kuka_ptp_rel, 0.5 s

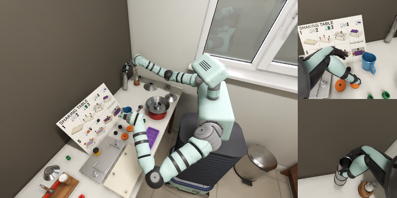R joints 72 42 -9 60 54 -87 89, 761 -348 209, 39 38 -84, 70 -72 0, 32, tips 12 16 104, 18 60 105, 3 61 105. L joints 62 58 -37 115 79 -74 99, 559 103 170, 2 -59 -81, -100 -4 0, 75, tips 13 4 105, 18 -83 105, 3 -83 105. Torso joints 186. Base. Camera 283 652 898, 17 -71 -69, -97 -24 0

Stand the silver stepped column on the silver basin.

R: PTP_REL {A1 1.00, A2 0.12, A3 0.22, A4 -0.25, A5 0.43, A6 -1.12, A7 0.13}
R: GRIP(17.5)
L: GRIP(75.1)
